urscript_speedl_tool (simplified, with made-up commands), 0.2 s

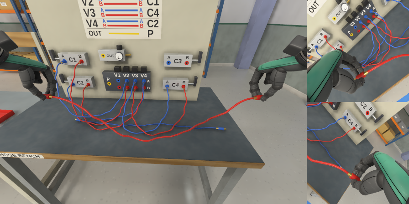R 340 205 356, 7 100 1, -19 1 98, 9, tips 15 34 124, 23 59 125, 7 58 125, -10 42 56, -22 42 51. L -341 203 359, -1 100 0, -19 0 -98, 9, tips 15 -34 124, 24 -58 125, 7 -58 125, -10 -43 56, -22 -42 51. Base. Head 0 28. Camera 497, 0 54 84, 100 0 0

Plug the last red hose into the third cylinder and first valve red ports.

right: speedl(in_tool([0.000, 0.000, 0.000, 0.00, 0.00, 0.00]), a=5)
right: rq_move(255)
right: set_thumb([0.000, 0.000, 0.000])
right: set_index([0.000, 0.000, 0.000])
right: set_middle([0.000, 0.000, 0.000])
right: set_ring([0.000, 0.000, 0.000])
right: set_little([0.000, 0.000, 0.000])
left: speedl(in_tool([0.000, 0.000, 0.000, 0.00, 0.00, 0.00]), a=5)
left: rq_move(255)
left: set_thumb([0.000, 0.000, 0.000])
left: set_index([0.000, 0.000, 0.000])
left: set_middle([0.000, 0.000, 0.000])
left: set_ring([0.000, 0.000, 0.000])
left: set_little([0.000, 0.000, 0.000])
set_base([0.006, 0.070, -0.06])
set_head([0.00, 0.00])
